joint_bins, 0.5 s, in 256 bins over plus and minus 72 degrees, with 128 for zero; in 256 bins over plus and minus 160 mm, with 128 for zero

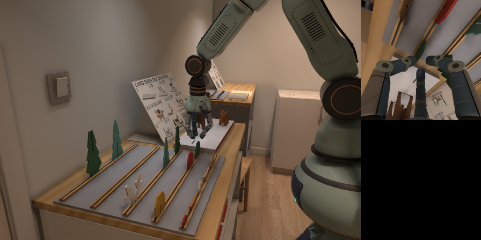R joints 6 19 116 1 38 -6, 415 -47 100, 0 0 -100, 100 -2 0, 21, tips 0 -18 147, 16 10 146, -16 9 147. Torso joints 285. Base. Camera 205 824 422, 29 -91 -29, -95 -30 0

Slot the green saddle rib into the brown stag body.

128 133 130 128 121 128 16 128 134 128 125 126 128 132 126 128 128 128 128 128
